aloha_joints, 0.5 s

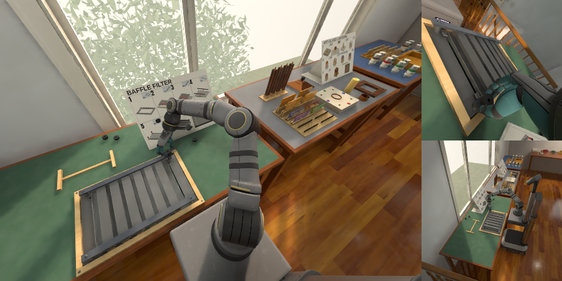R joints 42 59 63 82 -15 72 -96, 486 70 60, 0 0 -100, -34 94 0, 24, tips 13 21 105, 20 57 106, 6 58 105. Torso joints 481. Base. Camera 7 119 650, 56 -33 -76, -51 -86 0
[0.740, 1.028, 1.107, 1.432, -0.257, 1.260, -1.677, 0.29, 0.013, 0.021, 0.105, 0.020, 0.057, 0.106, 0.006, 0.058, 0.105, 0.481, 0.000, 0.000, 0.000]

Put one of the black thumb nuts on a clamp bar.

[0.740, 1.038, 1.099, 1.440, -0.263, 1.246, -1.683, 0.27, 0.013, 0.022, 0.105, 0.020, 0.055, 0.105, 0.006, 0.057, 0.105, 0.481, 0.000, 0.000, 0.000]
